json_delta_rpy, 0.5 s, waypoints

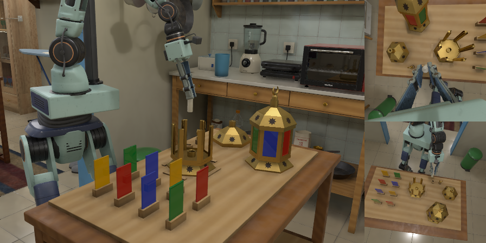R 364 301 234, 25 16 -96, 55 -84 0, 18. Camera 1311 -483 480, -75 60 -28, 62 79 2

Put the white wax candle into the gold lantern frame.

{"arm": {"position": {"x": 90.6, "y": -67.9, "z": 7.6}, "rotation": {"roll": 0.2, "pitch": 0.5, "yaw": -12.7}, "grip": 0.00}}
